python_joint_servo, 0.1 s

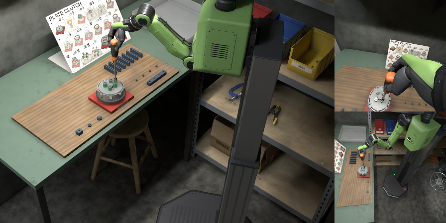R joints 10 12 129 -98 52, 500 -215 1165, 25 28 -93, 74 -67 0, 21, tips 14 27 124, 23 62 125, 5 64 124, -10 43 55. Torso joints 928. Base. Camera -8 1325 2317, 12 -72 -69, -98 -20 4
arm.servo_j([0.169, 0.215, 2.259, -1.718, 0.911])
arm.gripper.move(0.021)
arm.move_thumb(0.014, 0.027, 0.124)
arm.move_index(0.023, 0.062, 0.125)
arm.move_middle(0.005, 0.064, 0.124)
arm.move_ring(-0.010, 0.043, 0.055)
torso.move(0.928)
base.move(0.000, 0.000, 0.000)

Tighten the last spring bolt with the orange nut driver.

arm.servo_j([0.151, 0.217, 2.264, -1.689, 0.952])
arm.gripper.move(0.006)
arm.move_thumb(0.021, 0.067, 0.106)
arm.move_index(0.020, 0.042, 0.117)
arm.move_middle(0.005, 0.047, 0.117)
